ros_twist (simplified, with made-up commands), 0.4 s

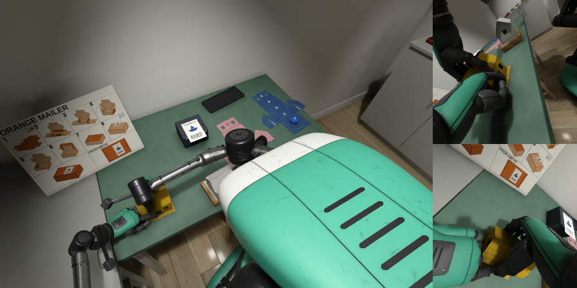R 515 90 61, -13 8 -99, 89 -43 -15, 75, tips 14 0 124, 21 89 125, 4 90 125, -13 91 121, -27 90 109. L 482 162 1, -1 -25 -97, 3 97 -25, 0, tips 32 -78 94, 30 -108 122, 5 -41 64, -10 -38 59, -22 -38 55. Base. Camera 91 170 861, 40 -44 -80, -75 -66 -2

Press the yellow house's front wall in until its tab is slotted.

right_twist: {linear: {x: 0.005, y: -0.002, z: 0.011}, angular: {x: 0.03, y: 0.09, z: 0.00}}
right_gripper: {position: 0.061}
right_thumb: {thumb_x: 0.003, thumb_y: -0.012, thumb_z: 0.003}
right_index: {index_x: -0.001, index_y: 0.019, index_z: 0.001}
right_middle: {middle_x: -0.001, middle_y: 0.017, middle_z: 0.000}
right_ring: {ring_x: 0.000, ring_y: 0.012, ring_z: 0.001}
right_little: {little_x: -0.002, little_y: 0.014, little_z: -0.006}
left_twist: {linear: {x: -0.012, y: 0.013, z: 0.005}, angular: {x: 0.00, y: 0.00, z: 0.00}}
left_gripper: {position: 0.000}
left_thumb: {thumb_x: 0.000, thumb_y: 0.000, thumb_z: 0.000}
left_index: {index_x: 0.000, index_y: 0.000, index_z: 0.000}
left_middle: {middle_x: 0.002, middle_y: 0.001, middle_z: -0.004}
left_ring: {ring_x: 0.000, ring_y: 0.000, ring_z: 0.000}
left_little: {little_x: 0.000, little_y: 0.000, little_z: 0.000}
cmd_vel: {linear: {x: 0.000, y: 0.000}, angular: {z: 0.000}}
